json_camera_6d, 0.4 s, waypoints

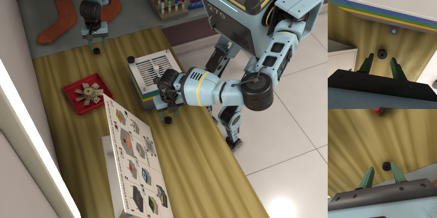R -301 -287 1666, 0 58 81, -99 12 -9, 48. L 19 25 1454, 0 58 81, 94 -27 20, 48. Base. Camera 1240, 0 -59 -81
{"right": {"position": [-0.301, -0.287, 1.666], "rotation": [0.150, 0.802, -0.578, -0.989, 0.122, -0.087], "gripper": 0.048}, "left": {"position": [0.019, 0.025, 1.454], "rotation": [-0.335, -0.768, 0.546, 0.942, -0.270, 0.198], "gripper": 0.048}, "base": [0.000, 0.000, 0.000]}

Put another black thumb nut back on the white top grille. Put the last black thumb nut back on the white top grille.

{"right": {"position": [-0.318, -0.291, 1.687], "rotation": [0.375, 0.754, -0.539, -0.927, 0.301, -0.225], "gripper": 0.048}, "left": {"position": [0.019, 0.027, 1.458], "rotation": [-0.379, -0.756, 0.534, 0.925, -0.302, 0.229], "gripper": 0.048}, "base": [0.000, 0.000, 0.000]}
